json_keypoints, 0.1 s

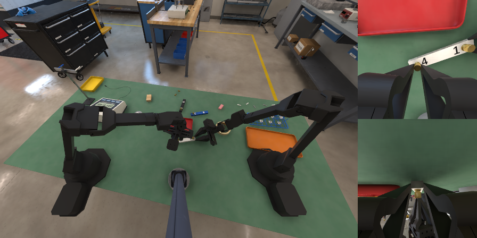R 225 -101 867, -12 81 -57, -99 -15 -1, 19. L 206 4 889, 0 1 -100, -27 -96 -1, 11. Head 0 55. Camera -88 0 1508, 57 0 -82, 0 -100 0
{"right": {"points": [238.9, -199.0, 934.7, 244.0, -98.3, 866.7, 205.3, -104.2, 866.5]}, "left": {"points": [205.9, 2.5, 1009.1, 202.0, -10.5, 888.9, 210.3, 19.1, 889.3]}, "head": [0.000, 0.960]}

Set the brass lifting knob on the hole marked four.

{"right": {"points": [238.9, -198.9, 934.8, 239.0, -98.9, 866.8, 210.2, -103.3, 866.6]}, "left": {"points": [206.2, 3.2, 1009.0, 200.2, -3.0, 888.9, 213.0, 13.2, 889.2]}}
